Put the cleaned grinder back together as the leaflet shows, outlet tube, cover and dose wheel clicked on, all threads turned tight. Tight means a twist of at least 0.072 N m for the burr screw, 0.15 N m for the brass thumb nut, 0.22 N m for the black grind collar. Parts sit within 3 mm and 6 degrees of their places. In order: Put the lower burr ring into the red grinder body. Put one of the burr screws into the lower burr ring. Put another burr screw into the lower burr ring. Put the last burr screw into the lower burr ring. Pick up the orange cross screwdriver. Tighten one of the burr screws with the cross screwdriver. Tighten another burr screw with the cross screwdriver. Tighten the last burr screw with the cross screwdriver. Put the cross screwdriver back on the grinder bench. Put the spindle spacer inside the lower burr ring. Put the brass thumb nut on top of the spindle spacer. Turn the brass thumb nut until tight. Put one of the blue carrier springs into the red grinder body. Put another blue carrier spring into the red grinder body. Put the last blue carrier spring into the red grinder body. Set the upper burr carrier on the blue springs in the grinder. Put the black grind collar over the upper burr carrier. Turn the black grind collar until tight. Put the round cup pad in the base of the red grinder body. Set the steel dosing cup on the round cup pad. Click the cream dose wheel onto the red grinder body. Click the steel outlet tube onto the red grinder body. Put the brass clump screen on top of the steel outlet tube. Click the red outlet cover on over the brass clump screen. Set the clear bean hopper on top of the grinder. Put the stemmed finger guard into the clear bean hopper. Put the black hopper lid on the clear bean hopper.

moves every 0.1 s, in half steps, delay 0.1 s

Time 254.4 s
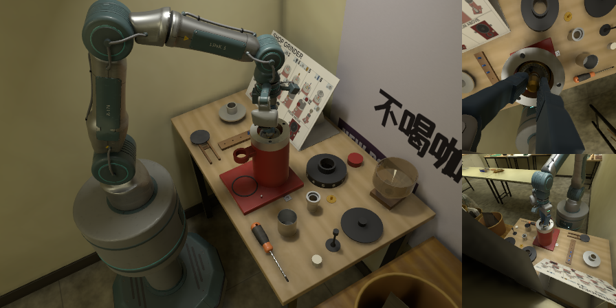C547 R509687447500600497483498401020e421591433

R498508500
R498506500
R498504498
R498502500
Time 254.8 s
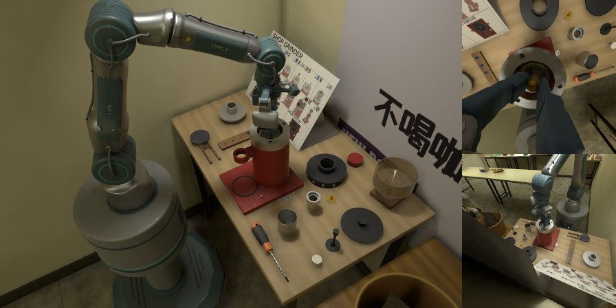C547 R509689447499600497483497401020e422591433

hold
hold
R494498501500546500500
R489498504500594500500
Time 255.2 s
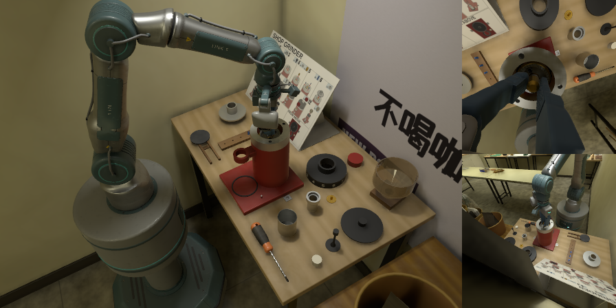C547 R508689447499600497474497403020e422591433

R487498506500622500500
R488498508500622500500
R490498510500624500500
R493498512500624500500
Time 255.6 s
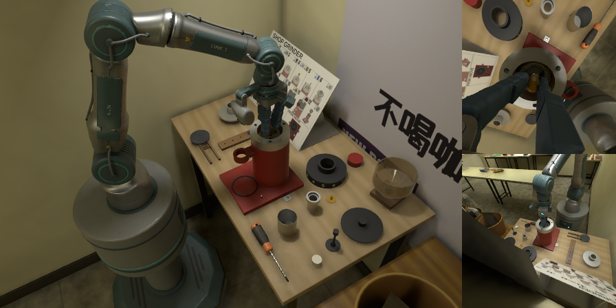C547 R507689449497600498416497446020e421591433

R496498512500624500500
R497498512502622500500
R500498512502622500500
R502498512502622500500
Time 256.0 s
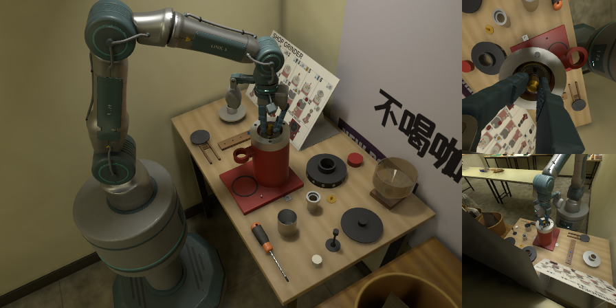C547 R506689451497600501404497528020e422591433

R504498509500624500500
R506498508500624500500
R507498507500624500500
R510498503501622498500
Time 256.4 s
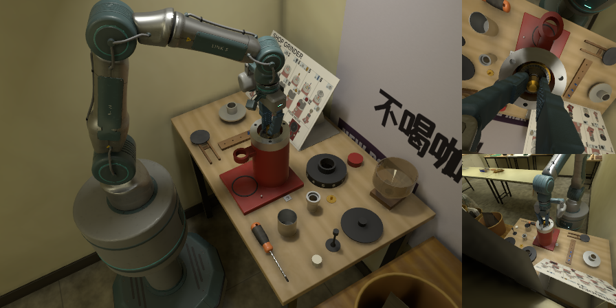C547 R508689452498600503458497591020e422591434

R510498501501622498500
R510498499500624498500
R510498497500624500500
R509498495500624500500
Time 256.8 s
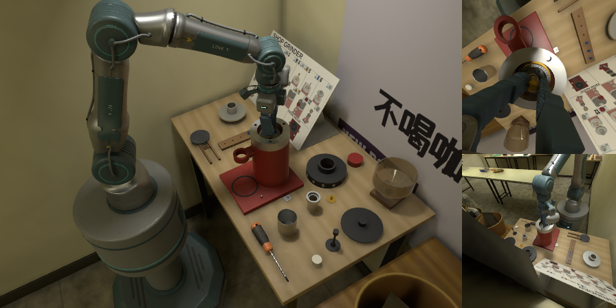C547 R510689453501600503541497591020e422591434

R507498491499622498500
R505498490499622499500
R502498490498622499500
R500498489500624500500
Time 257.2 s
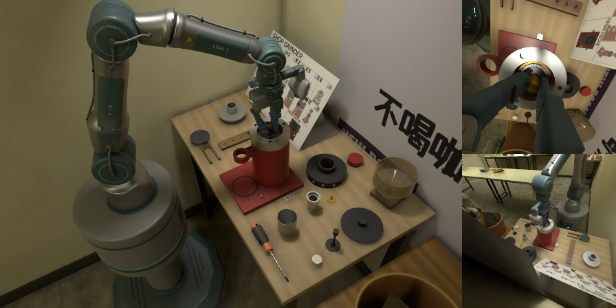C547 R512689451503600501596497529020e423591433

R498498489500624500500
R496498490500624500500
R491498490500622500500
R491498491500616500500
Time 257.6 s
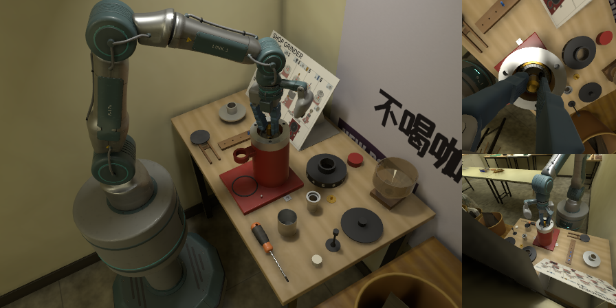C547 R511690449503600499585497447020e422591433

R493498495498576501500
R496498499499532502500
hold
hold
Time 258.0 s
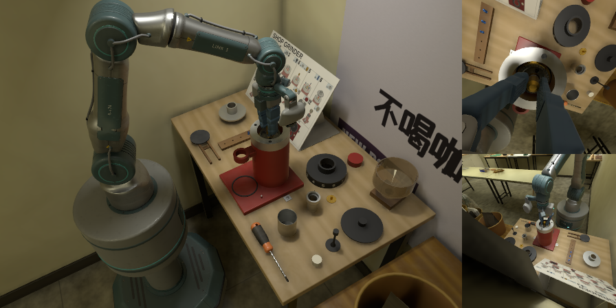C547 R511690448502600497553496416020e422591433

R497498501500500500510
R498498499500500500507
hold
hold
hold
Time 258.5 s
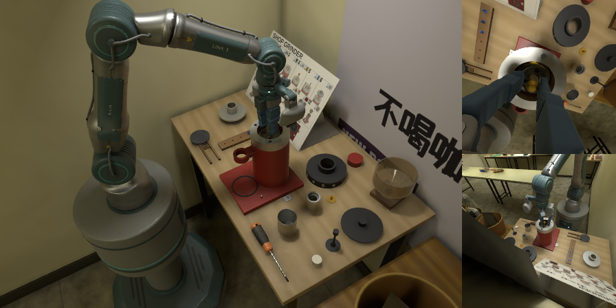C547 R511690448502600497553496416027e422591433

R498496499
R501496498500492500500
R503498502500450500500
R506498506500406500500
R506498512500378500500
R506496513502374499500
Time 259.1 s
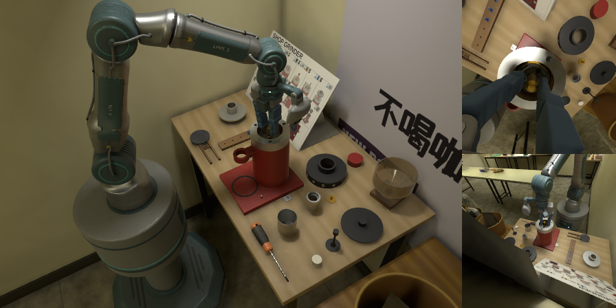C547 R511690448502600497577497436027e423591433

R501498515502372499500
R497498513500372500500
R493498514500372500500
R492498513500374500500
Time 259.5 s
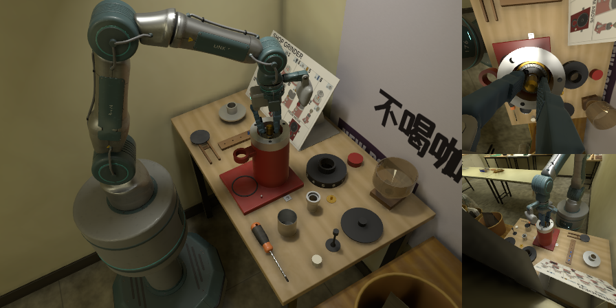C547 R512690451503600500598497519027e423591434

R489498510500374500500
R487498508500374500500
R484496506500372500500
R483496503501372502500
